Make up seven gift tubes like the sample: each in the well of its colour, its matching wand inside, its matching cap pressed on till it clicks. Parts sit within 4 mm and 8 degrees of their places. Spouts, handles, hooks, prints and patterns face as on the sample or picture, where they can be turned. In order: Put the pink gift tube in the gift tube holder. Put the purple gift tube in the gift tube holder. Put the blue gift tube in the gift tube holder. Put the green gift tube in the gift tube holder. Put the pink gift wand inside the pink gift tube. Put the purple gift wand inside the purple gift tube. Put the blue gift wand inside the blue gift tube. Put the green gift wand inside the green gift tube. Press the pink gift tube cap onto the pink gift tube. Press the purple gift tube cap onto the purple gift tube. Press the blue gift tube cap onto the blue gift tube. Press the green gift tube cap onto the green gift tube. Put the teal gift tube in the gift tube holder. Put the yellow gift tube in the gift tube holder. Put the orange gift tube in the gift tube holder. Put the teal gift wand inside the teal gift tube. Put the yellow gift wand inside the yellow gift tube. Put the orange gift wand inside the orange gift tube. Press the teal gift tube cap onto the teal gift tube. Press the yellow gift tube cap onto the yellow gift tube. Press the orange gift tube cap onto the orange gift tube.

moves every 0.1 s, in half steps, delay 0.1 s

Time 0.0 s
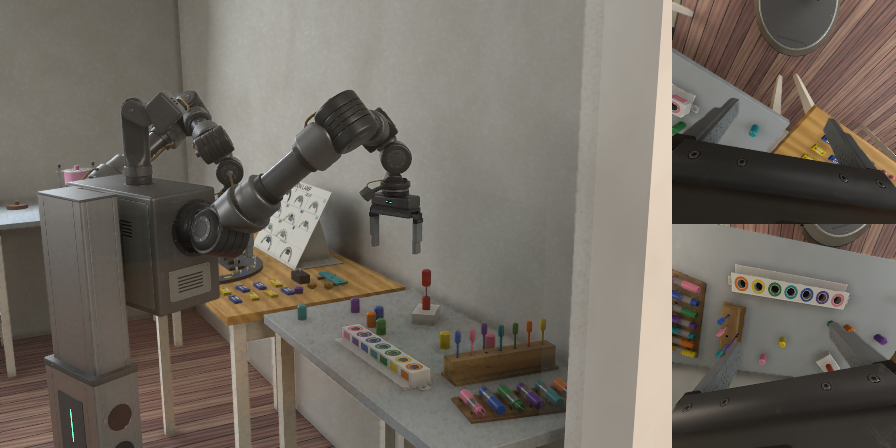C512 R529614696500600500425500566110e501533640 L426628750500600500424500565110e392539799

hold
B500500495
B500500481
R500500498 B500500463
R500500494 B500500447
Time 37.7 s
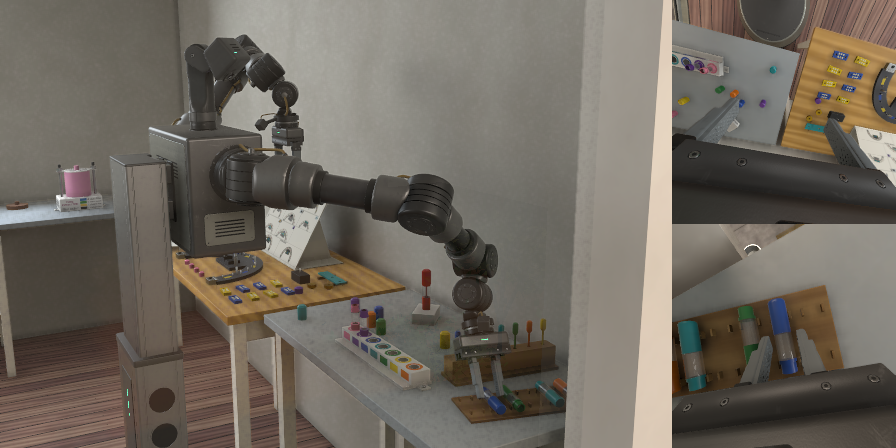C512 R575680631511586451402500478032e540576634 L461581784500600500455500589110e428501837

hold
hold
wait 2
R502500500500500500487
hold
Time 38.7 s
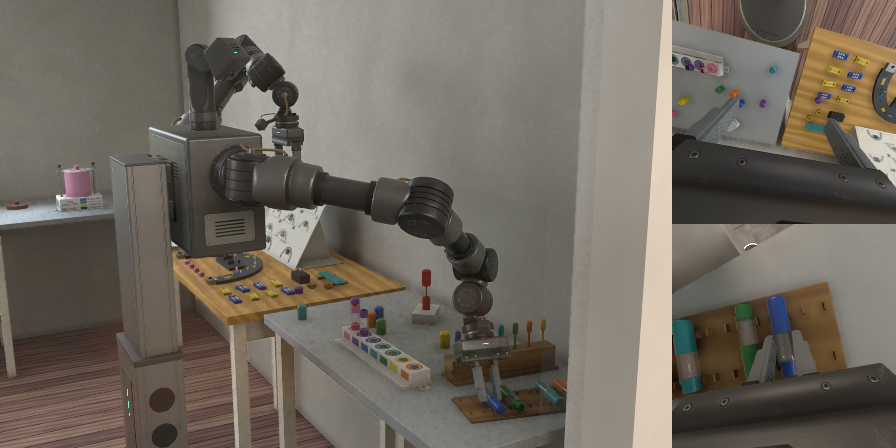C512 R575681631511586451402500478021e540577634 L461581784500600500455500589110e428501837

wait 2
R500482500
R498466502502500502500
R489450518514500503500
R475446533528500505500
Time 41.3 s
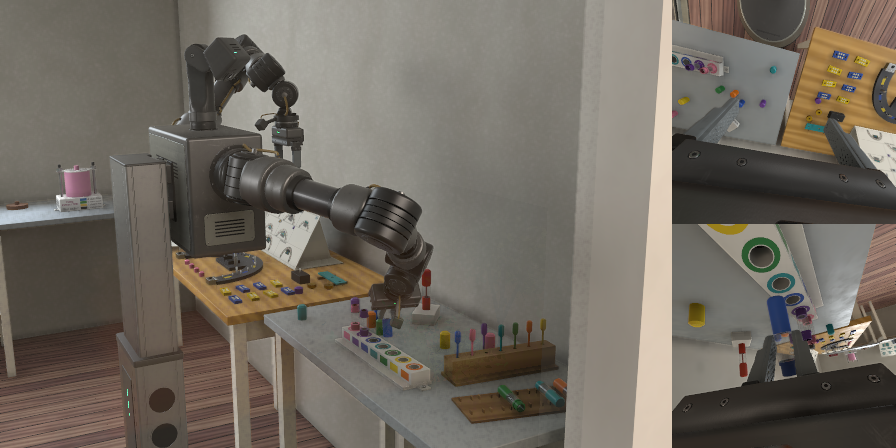C512 R521655702484563576402500479021e519577597 L461581784500600500455500589110e428501837

R464520547530500505500
R481522527522502505500
R494518510
hold
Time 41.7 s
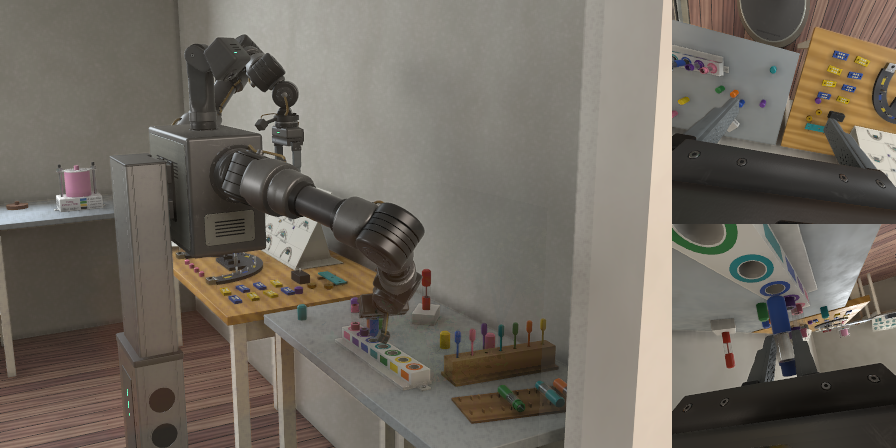C512 R516659708482550584402499480021e520584600 L461581784500600500455500589110e428501837

R498502500502500500500
hold
hold
R500508500
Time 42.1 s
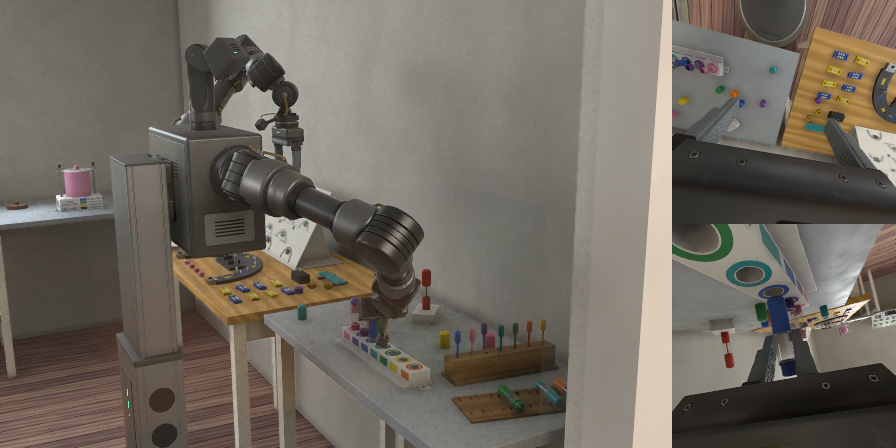C512 R516659708482550585402500480021e520584600 L461581784500600500455500589110e428501837

R500518500
R498532500
R498542500e509518518
R500540500
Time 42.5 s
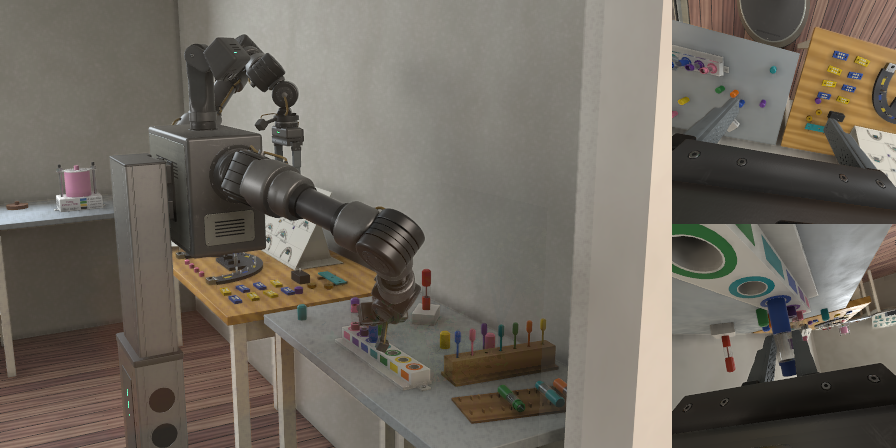C512 R515665708482550585402500480021e521587602 L461581784500600500455500589110e428501837

R500530500498500500500
R500516500
hold
hold
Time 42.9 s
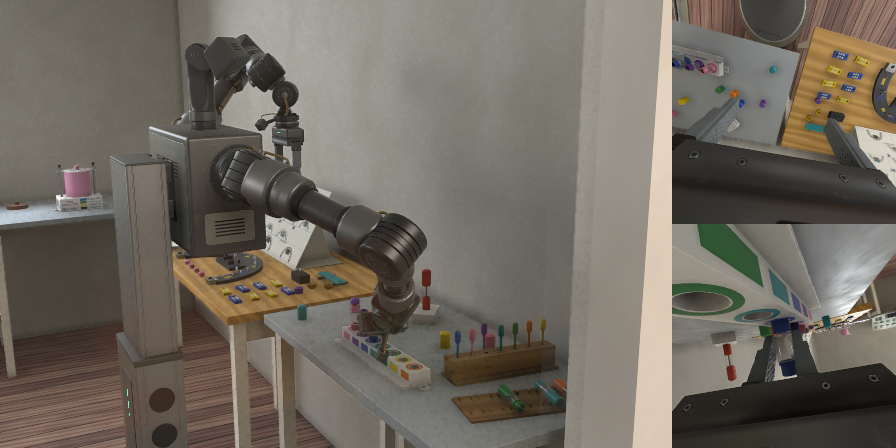C512 R516669708482550585402500480021e521589604 L461581784500600500455500589110e428501837

hold
hold
R500500500500500500511
hold
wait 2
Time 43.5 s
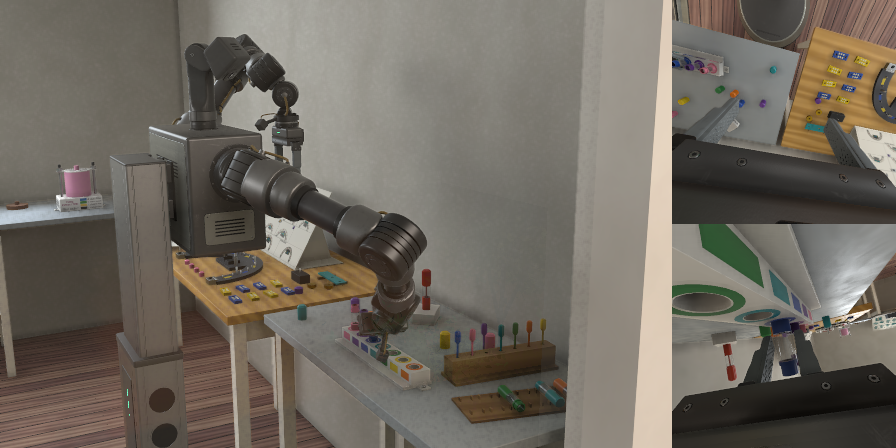C512 R516669708482550585402500480032e521589604 L461581784500600500455500589110e428501837

hold
hold
R500496492
R503486480
R509472464498500498500
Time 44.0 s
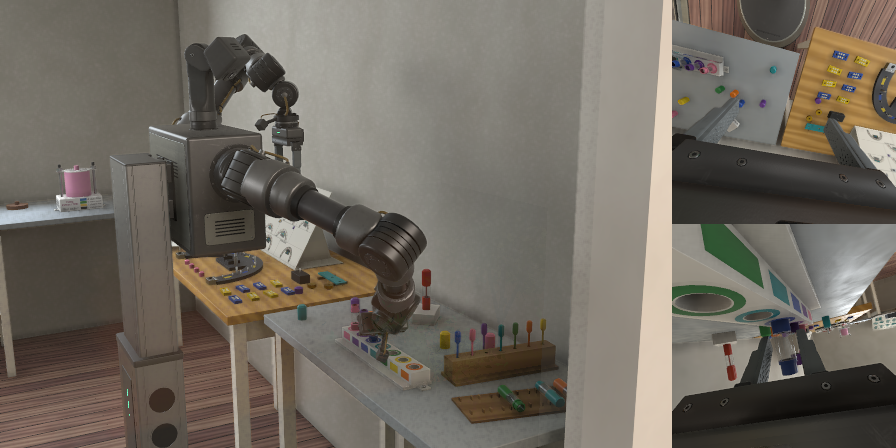C512 R516668707482550585402499480032e521589604 L461581784500600500455500589110e428501837

R516458453492500498500
R532448439486500497500
R549448426482500497500
R567456414478498495500
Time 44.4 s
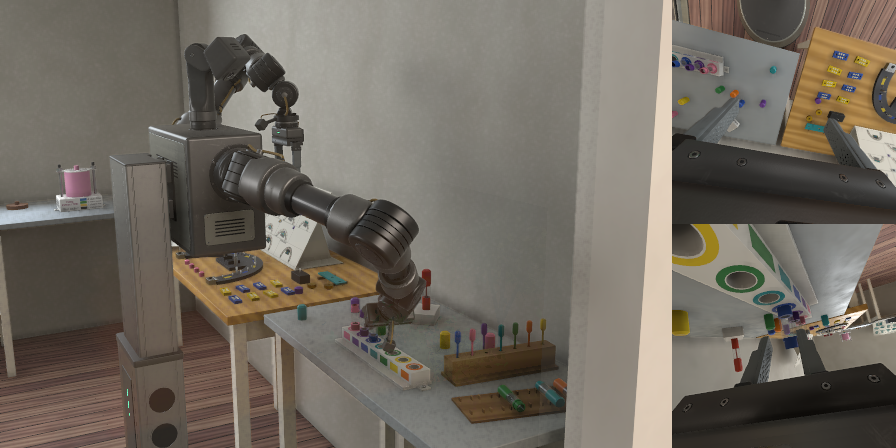C512 R522659695484557580402500480032e515578593 L461581784500600500455500589110e428501837

R577466409476498495500
R583476409476498495500
R587486409476500495500
R591492409476500495500
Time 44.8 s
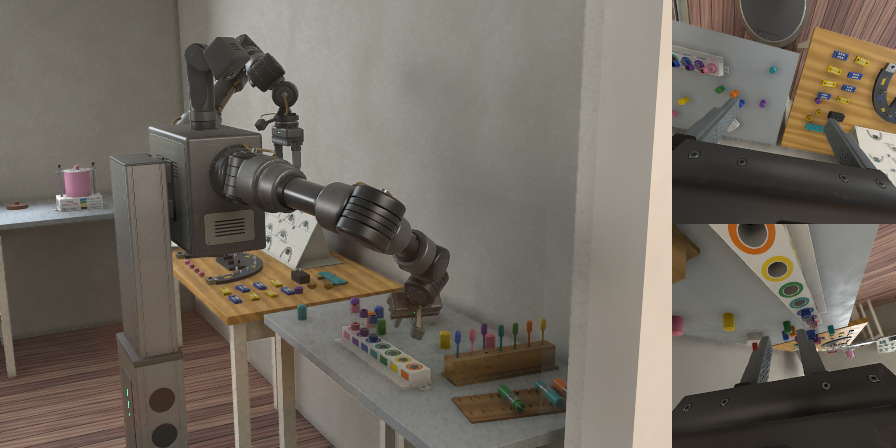C512 R535654680485568572402500479032e511572589 L461581784500600500455500589110e428501837

R591498409476498495500e516482511
R593504411476498495500e529484521
R593510413476498495500e533486531
R593516413476500495500e539490537
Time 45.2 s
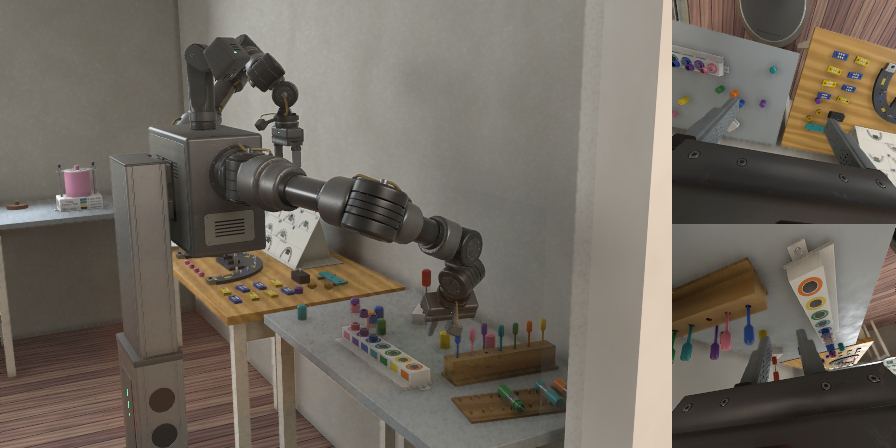C512 R555654660487580559402500479032e514568591 L461581784500600500455500589110e428501837

R593522411476498495500
R593530413474498495500
R591538415474498495500
R587550421478500495500
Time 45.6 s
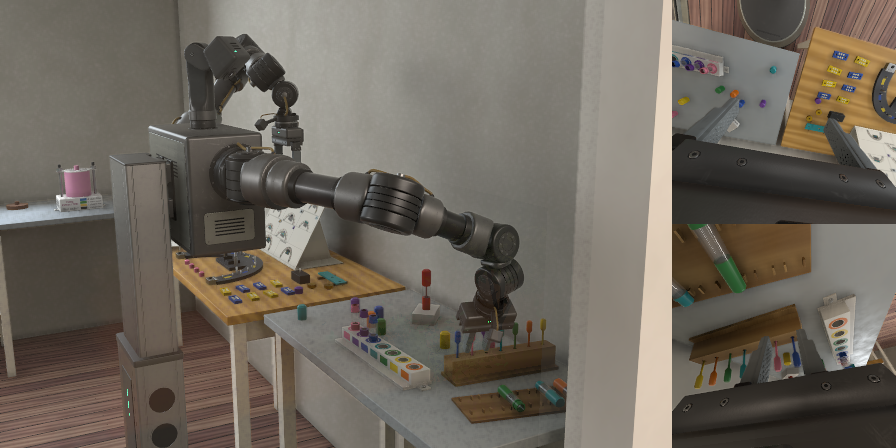C512 R573659643489588546402500478032e524568602 L461581784500600500455500589110e428501837

R579564429482500495500
R560568448488500496500
R535560469
R517542487496498498500
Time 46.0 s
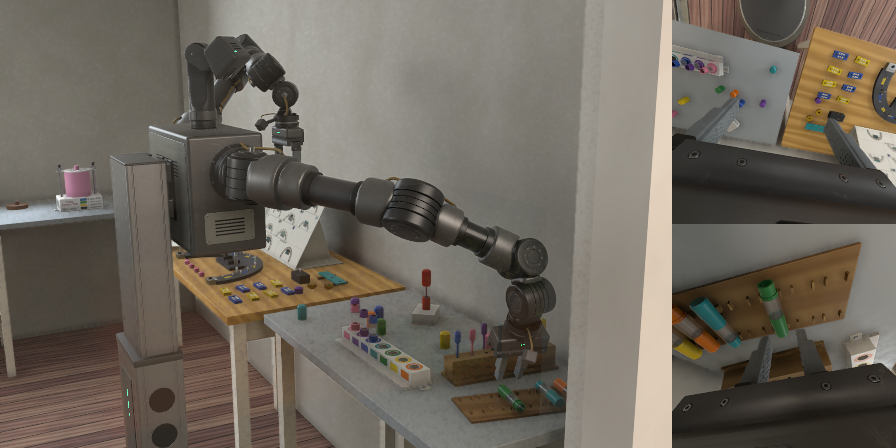C512 R585671632491592539402499478032e533576617 L461581784500600500455500589110e428501837

hold
R502506500
hold
hold
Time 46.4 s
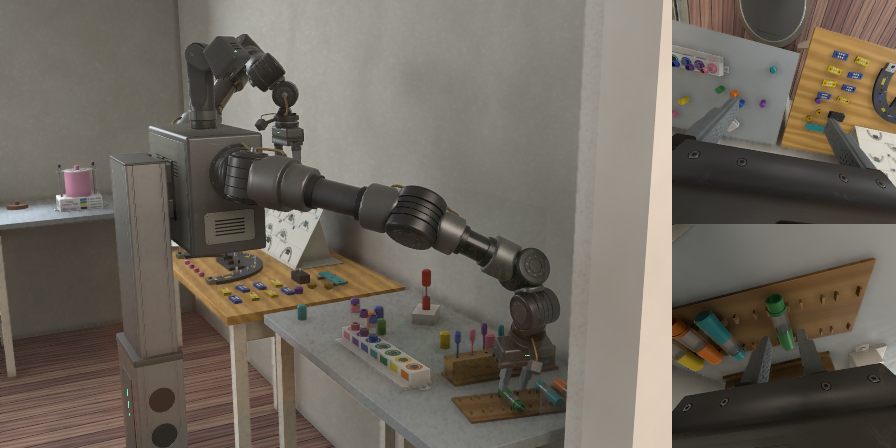C512 R586673632491592538403500477032e534578619 L461581784500600500455500589110e428501837

hold
hold
R500518500
R500534500500502500500
R500540502
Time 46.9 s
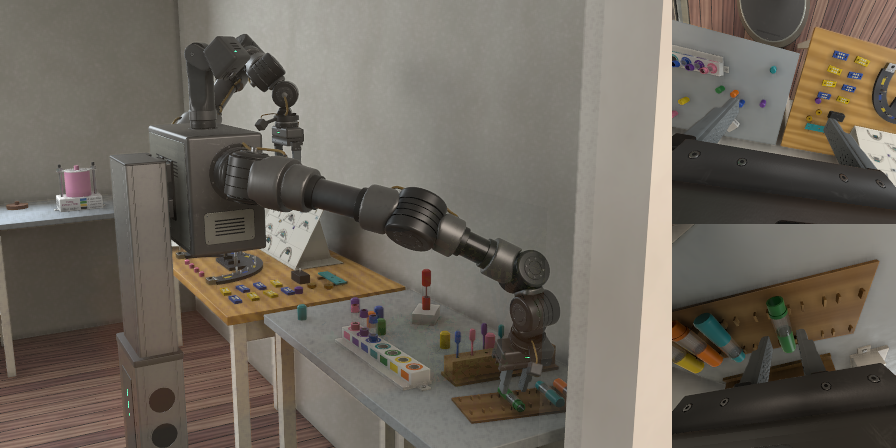C512 R586675632491592538403500477032e534579620 L461581784500600500455500589110e428501837

R500532502e500524510
R500520500e502512504
hold
hold
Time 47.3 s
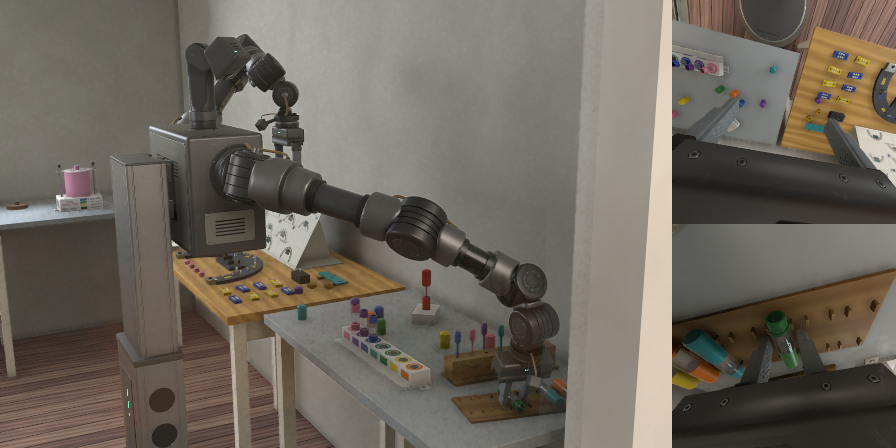C512 R586681632491592538402500478032e534584622 L461581784500600500455500589110e428501837

hold
hold
R500500500500500500487
hold
hold
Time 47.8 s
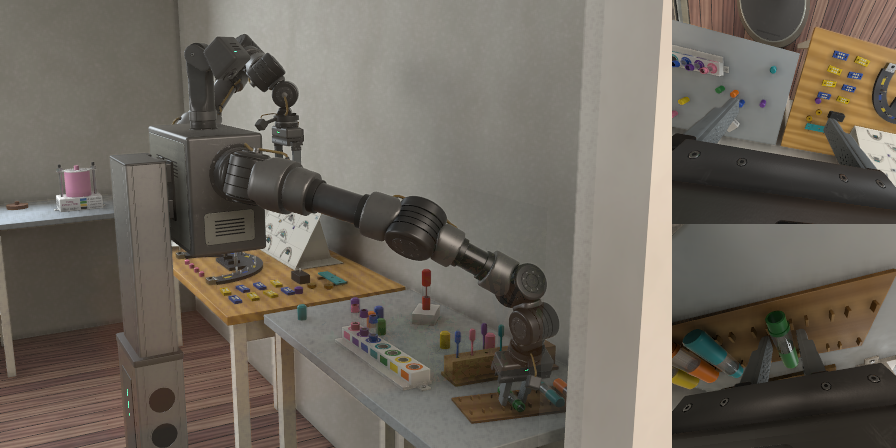C512 R586681632491592538402500478025e534584622 L461581784500600500455500589110e428501837

hold
hold
hold
R500482500
R500468502502498498500
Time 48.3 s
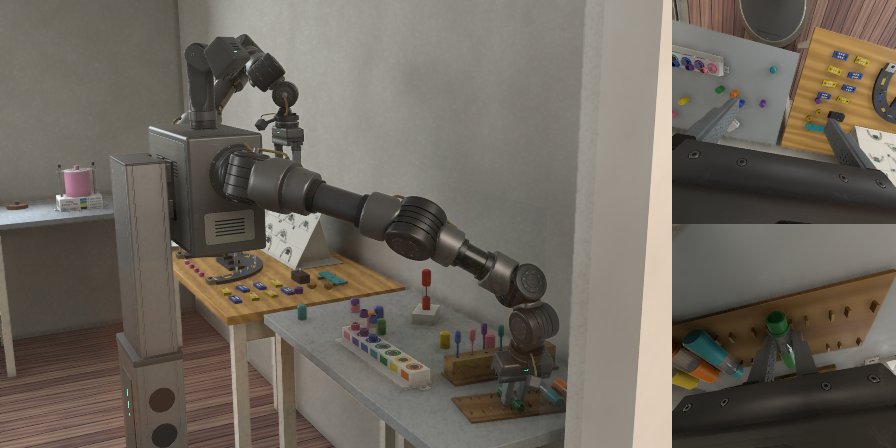C512 R586680632491592538402500478021e534584622 L461581784500600500455500589110e428501837

R496460506504490492500
R488464512507480484500
R479468519509474478500
R473474525511472476500
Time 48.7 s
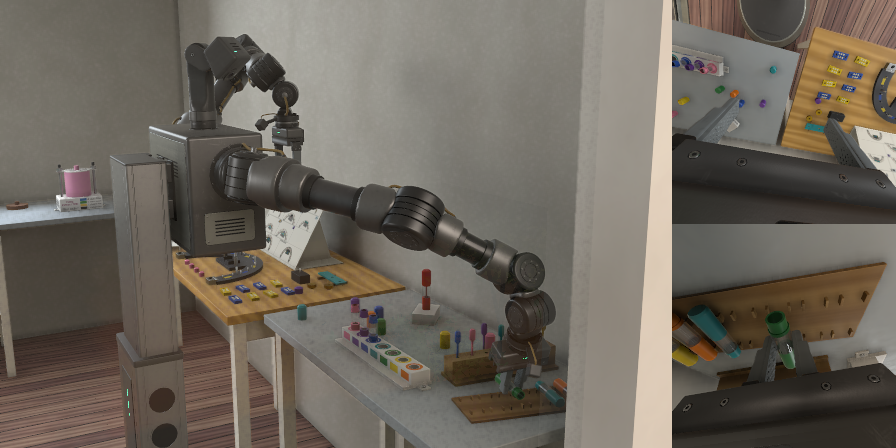C512 R584674633494591540405507470021e532578615 L461581784500600500455500589110e428501837

R471478527511470474500
R471482529509470474500
R471484531509470472500
R469484533509472472500
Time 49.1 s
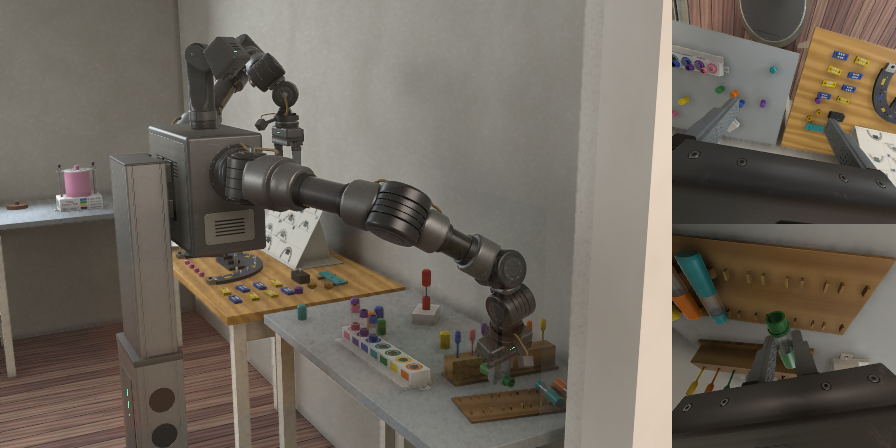C512 R579670639501589545416525453021e524573603 L461581784500600500455500589110e428501837

R467486531507472472500
R469486529507472472500
R469486529507472472500
R469488529507472470500
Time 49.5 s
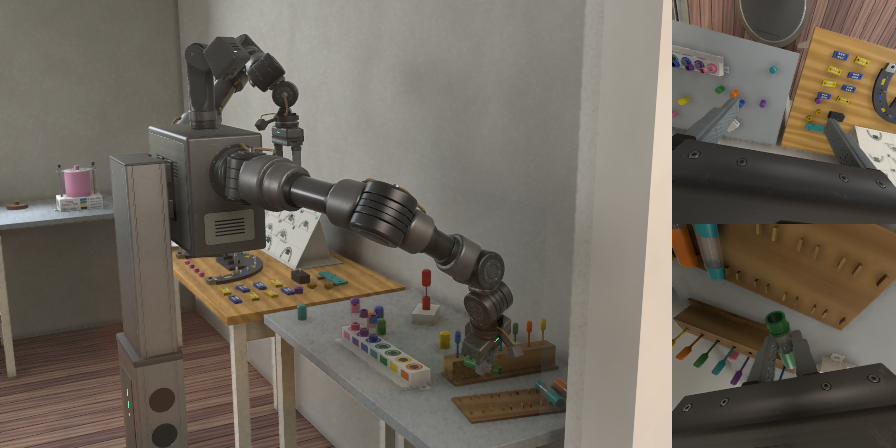C512 R573667645509586551433543440021e517571594 L461581784500600500455500589110e428501837

R467488531505472470500
R467490531503474470500
R469490531503474470500
R467490531503474470500
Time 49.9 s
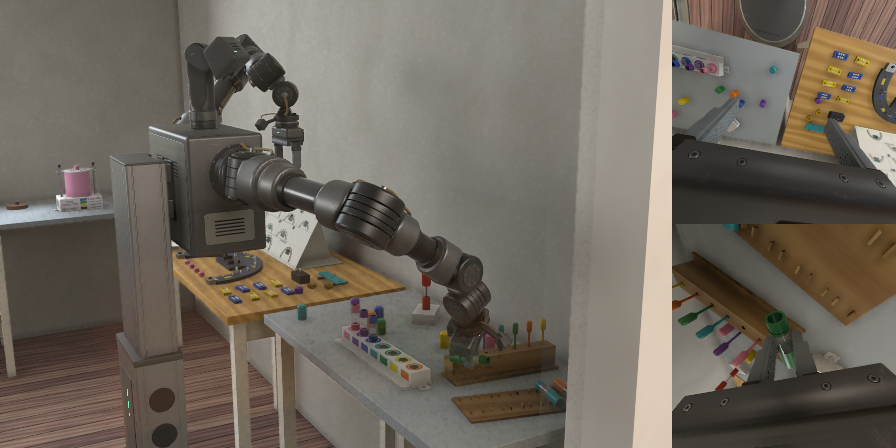C512 R567665651516582556455556431021e511570588 L461581784500600500455500589110e428501837

R467490531503474468500
R467490531503474468500
R469490531501476468500
R467490531501476468500
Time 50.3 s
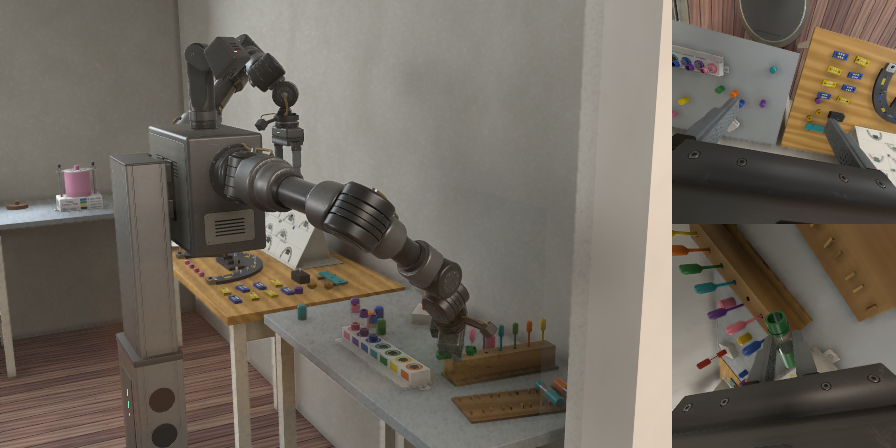C512 R559663657524576561484565426021e505570584 L461581784500600500455500589110e428501837

R467492531501476468500
R467492529499476468500
R469492531499476466500
R467492531499478466500
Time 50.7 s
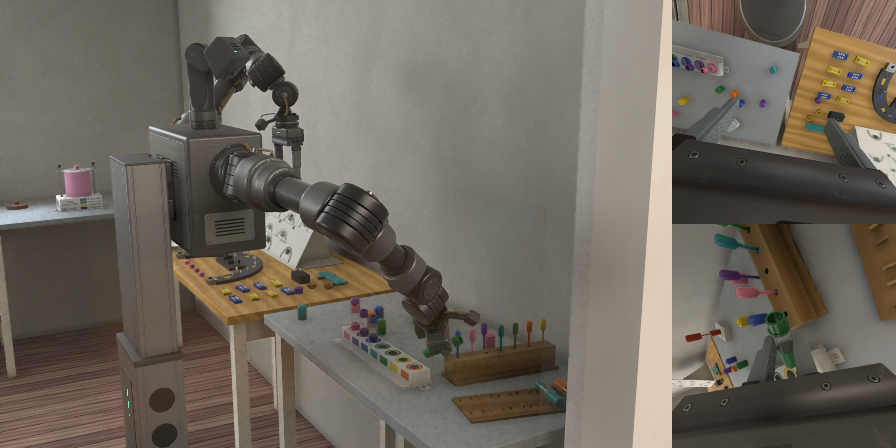C512 R553661663530570565511565425021e502571582 L461581784500600500455500589110e428501837

R467492531499478466500
R467492531497480466500
R467492531497480464500
R467494529495480464500
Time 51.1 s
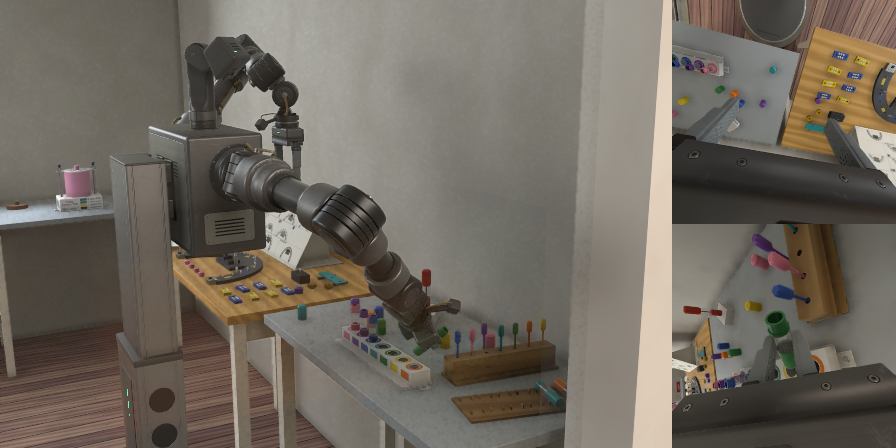C512 R547660669536563569536558427021e501572581 L461581784500600500455500589110e428501837

R467494529495480464500
R467494531495480466500
R467494533495482464500
R467494533495482464500
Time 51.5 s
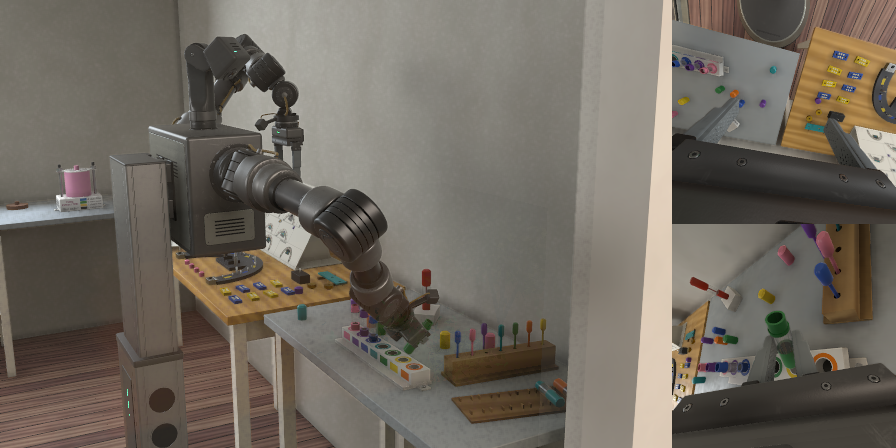C512 R540659675541556572558544432021e502574582 L461581784500600500455500589110e428501837

R465496531495482464500
R467496531493484462500
R467498531493484462500
R467500531493486464500e509544516
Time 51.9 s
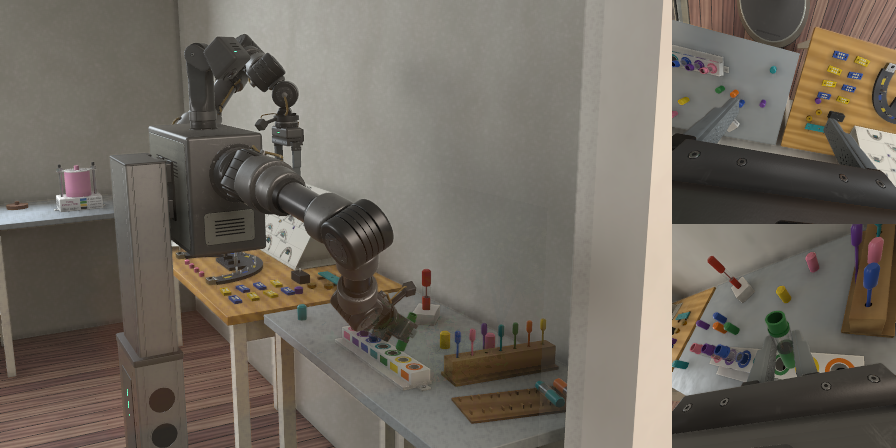C512 R534658681546548575575525438021e505580586 L461581784500600500455500589110e428501837

R469502529493486464500e505548516
R469504525493488466500
R477504519495492472500
R485506513497494482500
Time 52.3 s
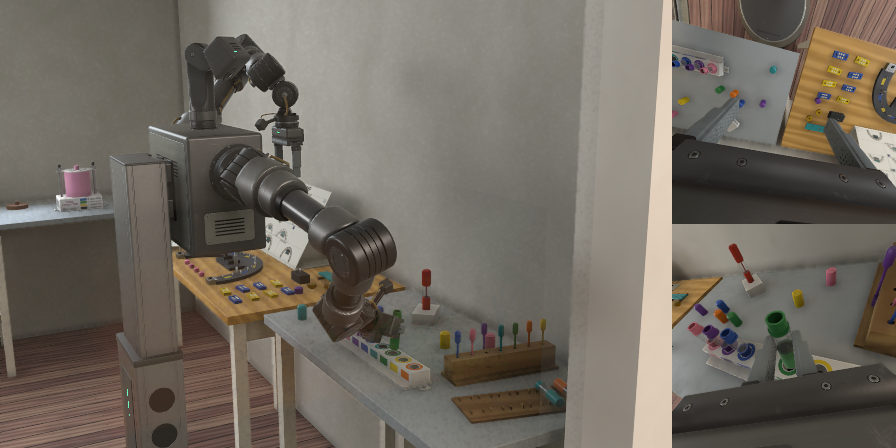C512 R528658686549541576582506444021e506587588 L461581784500600500455500589110e428501837

R494506506498496490500
hold
R500500500
hold
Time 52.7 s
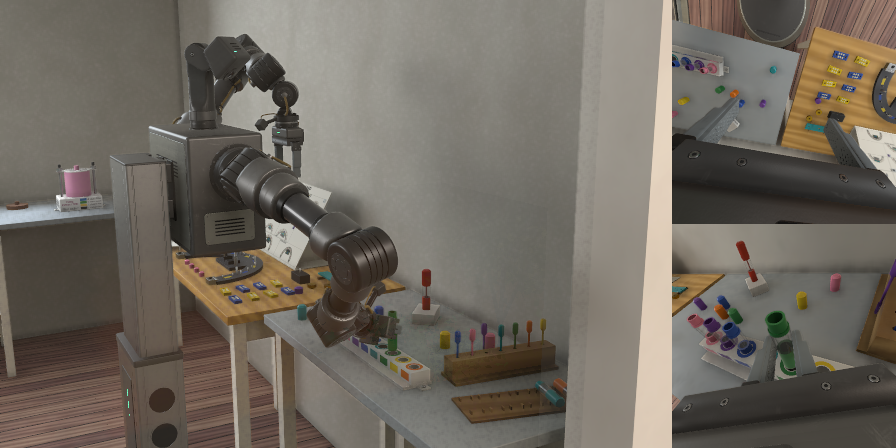C512 R527659687550539577584500445021e507591590 L461581784500600500455500589110e428501837

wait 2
R500508502
R500518502
R500534502502500498500
R500542500
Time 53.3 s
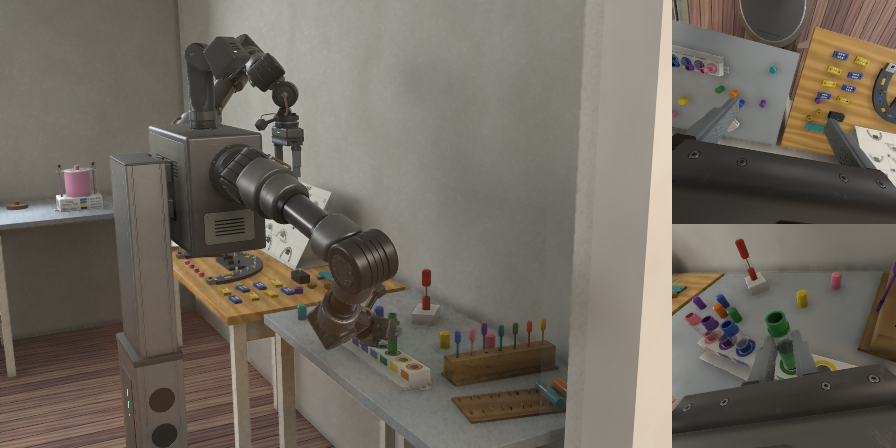C512 R527662687550539577584500445021e507592591 L461581784500600500455500589110e428501837

R500540500500500500500
R500530500
R500516500
hold
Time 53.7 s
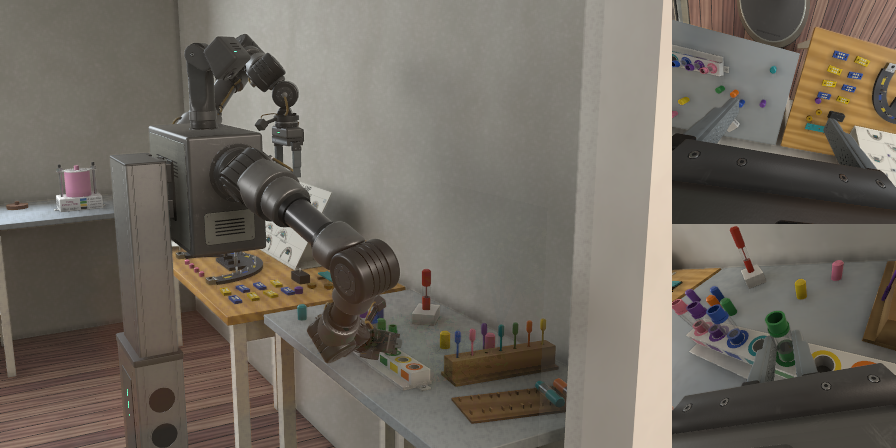C512 R527669687550538577584500445021e508597594 L461581784500600500455500589110e428501837

hold
hold
R500500500500500500511
hold
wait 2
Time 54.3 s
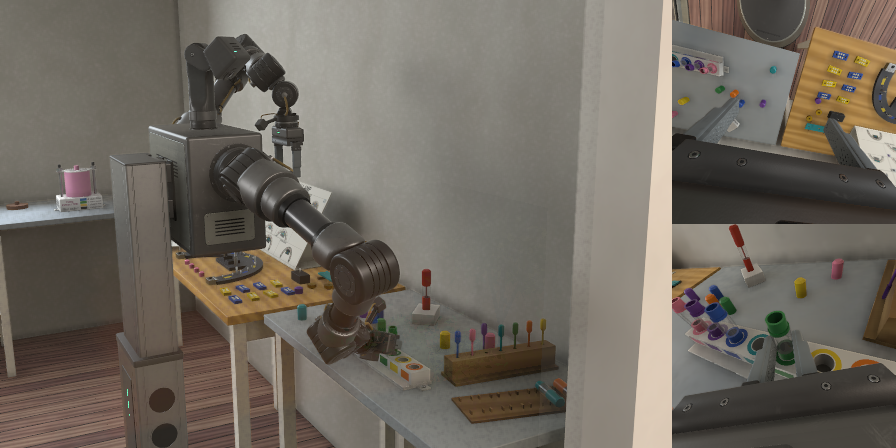C512 R527669687550538577584500445026e508598594 L461581784500600500455500589110e428501837

hold
hold
R496496494
R489490482
R483482471496498500500
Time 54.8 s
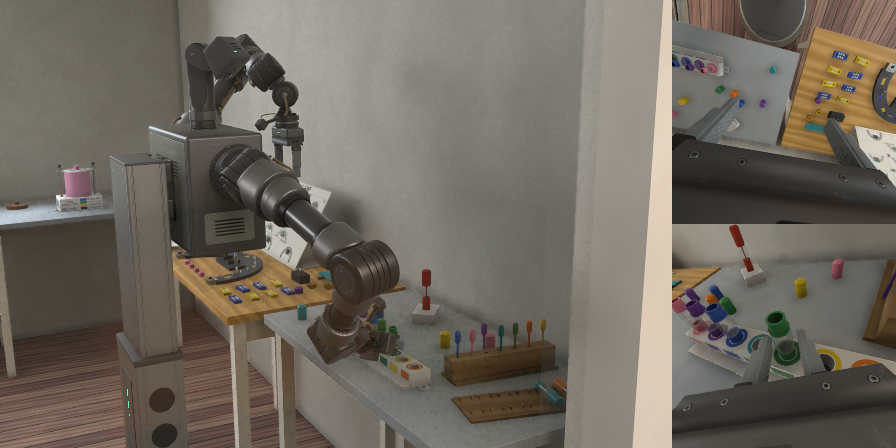C512 R527669687550538577584500445032e508598594 L461581784500600500455500589110e428501837

R485474469486496499500
R497466472476494501500
R515462477468492503500
R531460481464488503500
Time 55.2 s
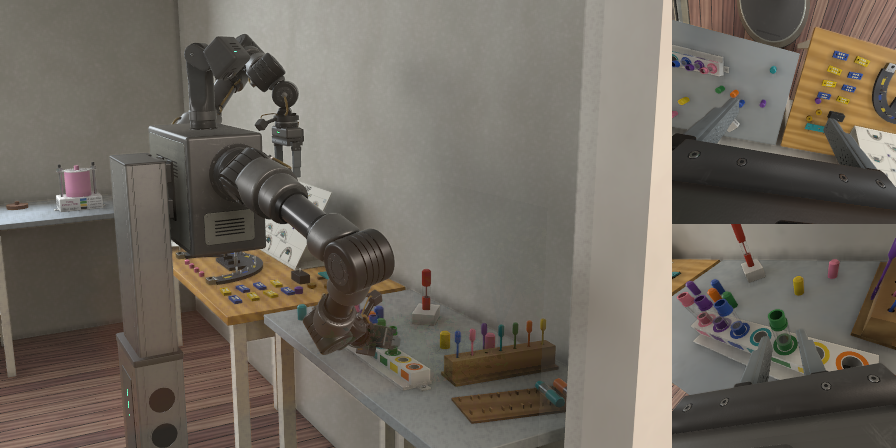C512 R525664681549545575585496447032e505589588 L461581784500600500455500589110e428501837

R541462484460486502500
R547466484460484504500
R549472486460484506500
R551476486462484507500
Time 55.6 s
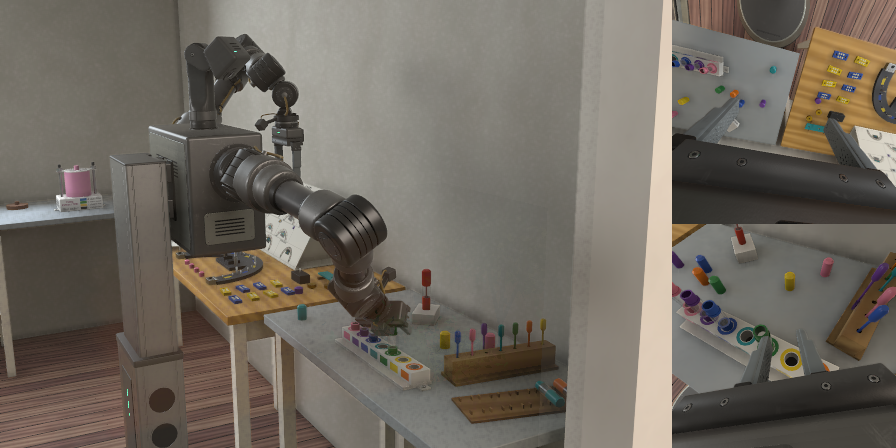C512 R533656678541565564590484459032e501573581 L461581784500600500455500589110e428501837

R555478486460482506500
R555480486460482508500
R554482488462482509500
R556484490462480511500
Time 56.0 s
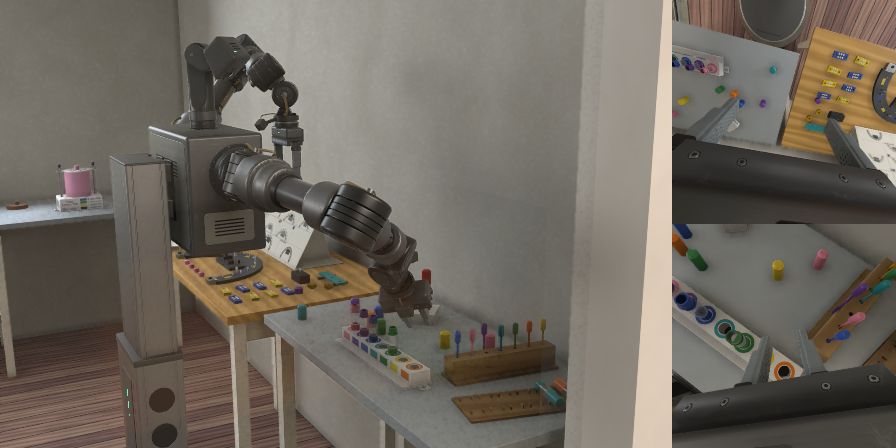C512 R544651675532581549594479474032e508570586 L461581784500600500455500589110e428501837

R556486490462478511500
R556488492464478513500e574480567
R556492492464478513500e571476573
R556494492465478515500
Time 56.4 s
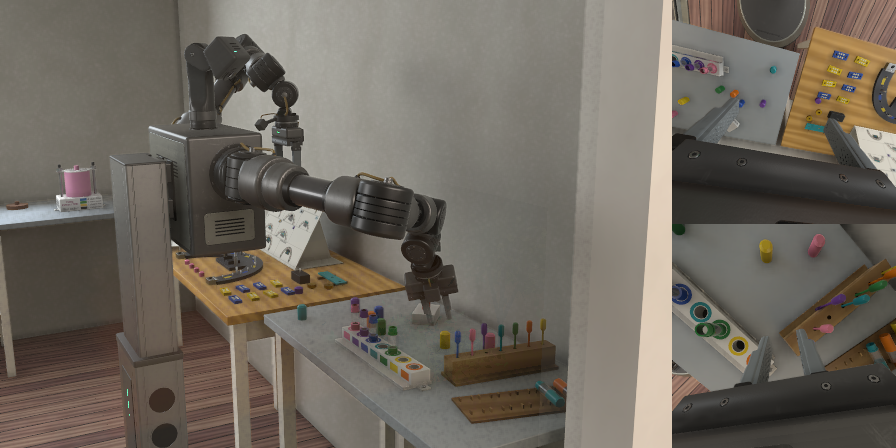C512 R554649673522592534598480490032e518568595 L461581784500600500455500589110e428501837

R556498492465476515500
R556506494467476517500
R552516494467476517500
R540522496473480515500e549484592 Le498500500
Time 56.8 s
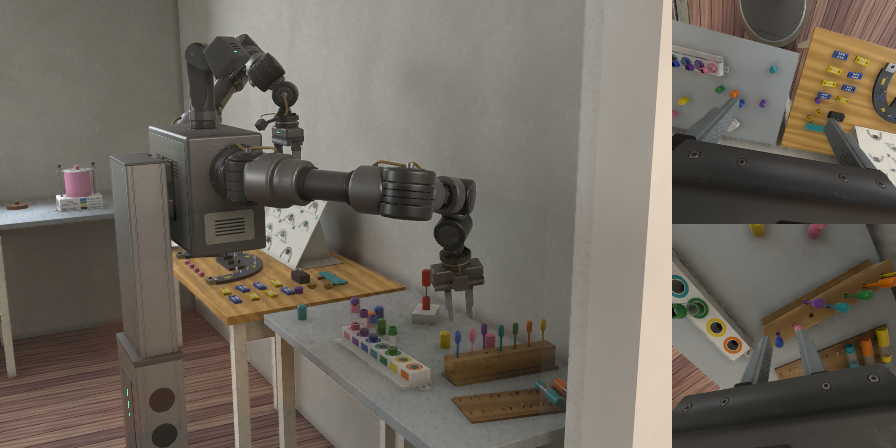C512 R565648671509598515599490509032e530564611 L461581784500600500455500589110e428501837

R522524497480486511500e533486571
R508518496488492506500e519488539
R500510498e507498518
hold
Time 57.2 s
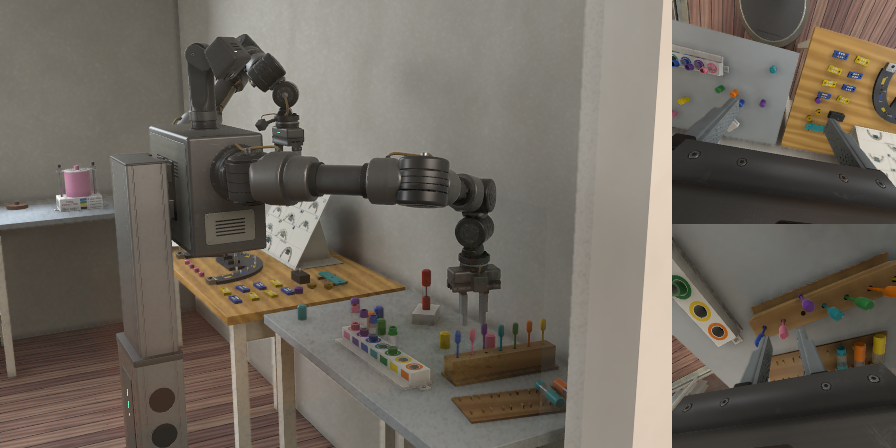C512 R571652671500600501598500519032e537562625 L461581784500600500455500589110e428501837

hold
hold
R500516500500500500493
R498530500
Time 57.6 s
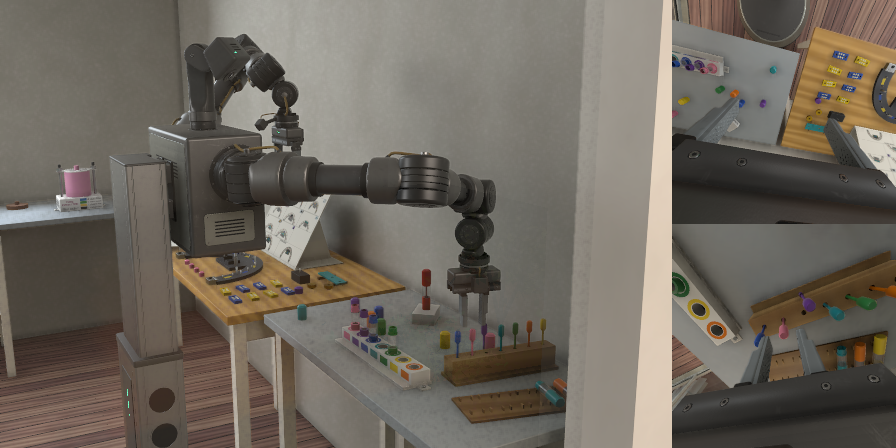C512 R571652671500600500598500520032e538562625 L461581784500600500455500589110e428501837

R498534498
R498528498
R500516500
hold
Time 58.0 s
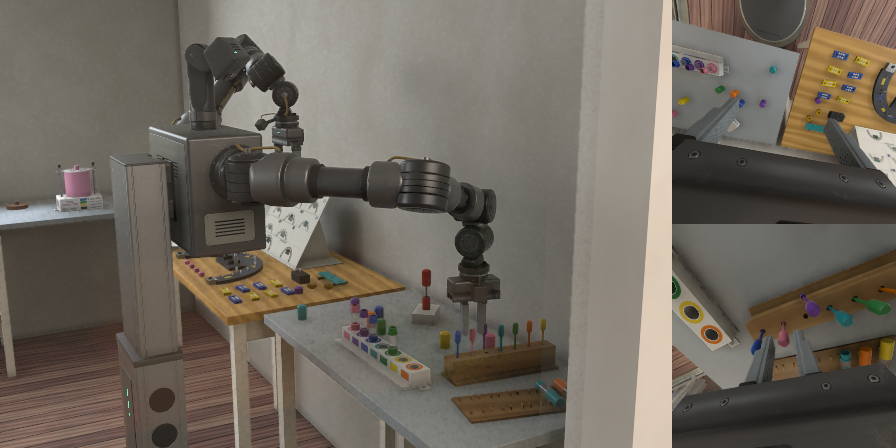C512 R571658670500600500598500520025e538565626 L461581784500600500455500589110e428501837

hold
hold
hold
hold
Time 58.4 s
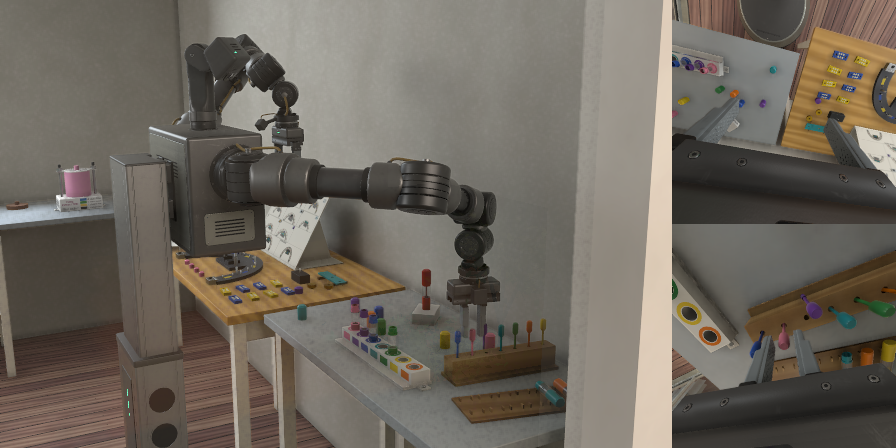C512 R571659671500600500598500520025e538565626 L461581784500600500455500589110e428501837

R500500500500500500484
hold
hold
hold
R498496500
